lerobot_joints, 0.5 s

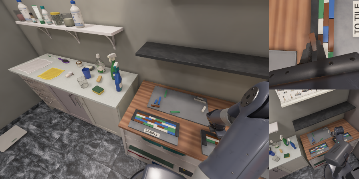R joints 13 41 101 -57 33 -73, 487 -204 879, 17 -50 -85, -95 -30 -1, 15. Torso joints 504. Base. Camera 17 186 1535, 67 29 -68, 40 -92 0
{"j1.pos": 13.3, "j2.pos": 41.4, "j3.pos": 100.9, "j4.pos": -56.5, "j5.pos": 32.6, "j6.pos": -73.2, "grip.pos": 13, "t1.pos": 504.5, "forward.pos": 0.0, "left.pos": 0.0, "turn_left.pos": 0.0}

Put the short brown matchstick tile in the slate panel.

{"j1.pos": 28.4, "j2.pos": 42.8, "j3.pos": 100.4, "j4.pos": -58.4, "j5.pos": 31.9, "j6.pos": -72.3, "grip.pos": 0, "t1.pos": 504.5, "forward.pos": 0.0, "left.pos": -0.1, "turn_left.pos": 0.0}
